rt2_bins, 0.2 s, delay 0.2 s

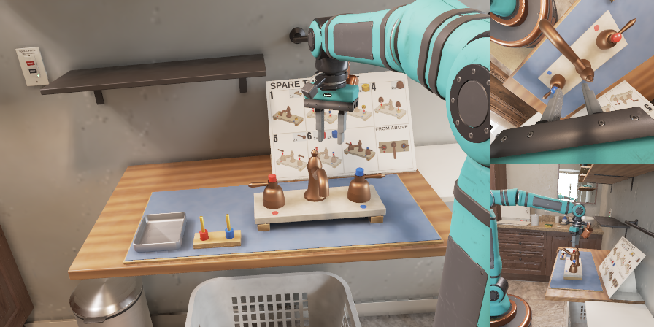R 582 6 977, 0 1 -100, 60 80 0, 36. Camera -289 292 1364, 90 -8 -44, -14 -99 -9

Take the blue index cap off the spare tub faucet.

0 125 109 113 127 128 58 171
